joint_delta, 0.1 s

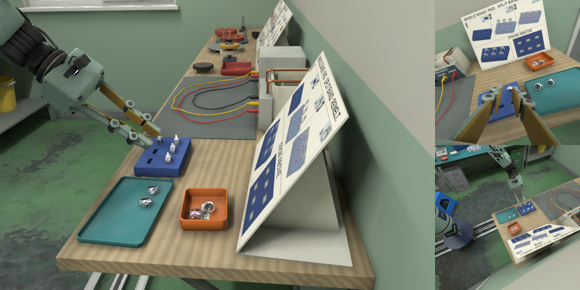R joints 5 56 85 -66 57 -20, 928 -340 944, 2 -77 -64, -89 28 -37, 29. Torso joints 144. Base. Camera 172 -602 1295, 89 11 -44, 11 -99 -2

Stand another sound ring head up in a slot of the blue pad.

R529466529576439495500
